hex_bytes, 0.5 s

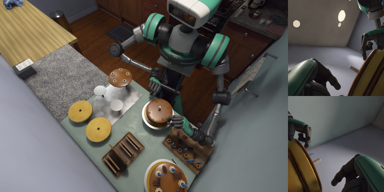R 60 723 411, -42 27 -87, 33 -85 -42, 8, tips 17 29 124, 16 59 126, 6 45 63, -10 43 56, -22 41 51. L 151 722 249, -92 33 21, 19 84 -50, 6, tips 17 -31 124, 16 -59 125, 7 -45 63, -10 -43 56, -22 -42 51. Base. Camera 887, 1 87 50, 100 -1 0

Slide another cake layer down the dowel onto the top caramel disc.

7E47EB7E9800800800F597F18288008008008008017FF85B8017EA8617FD7E385E7E78157EA800800800F4B7EF7E98047F47FA7FF80181286F80181285B7F480783A800800800
